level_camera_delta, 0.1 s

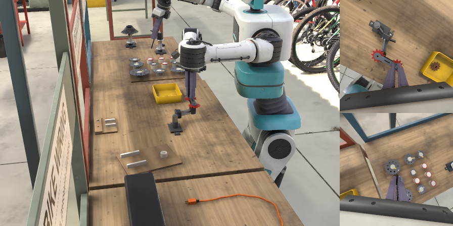R -98 584 2223, -31 94 14, 38 -2 92, 4. L 73 705 1701, 0 100 0, -74 0 68, 9. Base. Camera 799, -1 42 91, 100 2 0

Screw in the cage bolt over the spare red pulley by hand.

R500500500500500500496 L500500500500525500491
